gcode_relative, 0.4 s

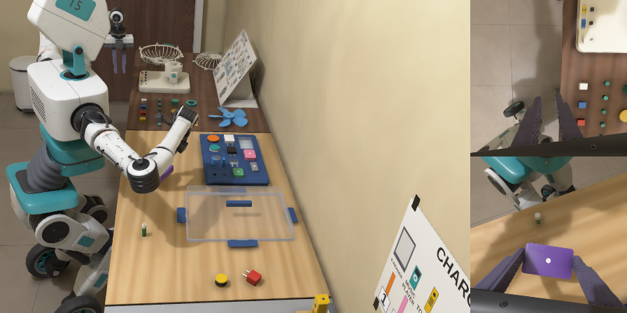R 262 -294 85, -20 31 -93, 85 53 0, 91. L 400 400 162, 1 0 -100, 95 -31 0, 26. Base. Camera -403 -1572 1091, 52 66 -55, 82 -56 10

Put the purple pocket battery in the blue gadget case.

T1 G91 G1 X77.9 Y12.6 Z19.7 A0.1 B0.0 C-25.5 S80.0
